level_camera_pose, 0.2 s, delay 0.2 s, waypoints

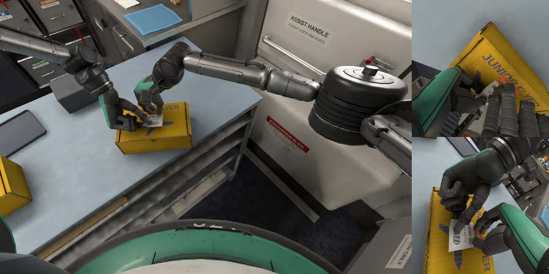R -159 464 394, 3 100 -2, -90 3 43, 12, tips 15 33 124, 24 60 126, 6 60 125, -10 40 66, -22 39 60. L -172 462 343, 89 41 -17, 45 -82 36, 0, tips 15 -43 124, 17 -54 125, 6 -45 65, -10 -43 57, -21 -42 52. Base. Head 4 56. Camera 558, 0 84 54, 100 0 0
R460616348503600498410503543012t500500500i500500500m500500500r500500500l500500500 L457615336589541483545418536000t500500500i500500500m500500500r500500500l500500500 B500500500 E500500

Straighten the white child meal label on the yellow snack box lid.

R460619348503600498410503543012l501500500 Lt502494498i501505498r500499499
